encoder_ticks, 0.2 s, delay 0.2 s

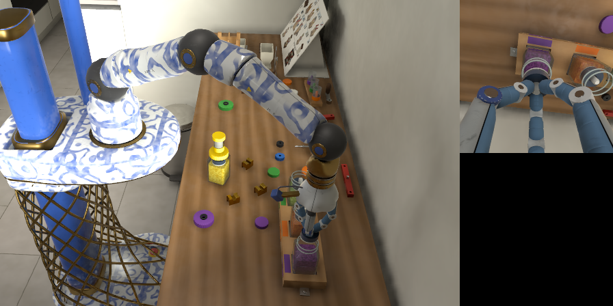R joints 28 56 -6 58 6 66 -104, 582 -316 170, 0 0 -100, 35 94 0, 6, tips 0 -12 146, 10 6 146, -9 5 146. Torso joints 580. Base. Camera 415 -1000 943, -3 77 -63, 100 4 1
2369,2687,1975,2705,2115,2802,870,6,0,-12,146,10,6,146,-9,5,146,580,0,0,2048

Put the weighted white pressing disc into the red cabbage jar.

2370,2703,1978,2719,2115,2772,870,0,0,-6,143,2,-1,141,-1,1,142,580,0,0,2048
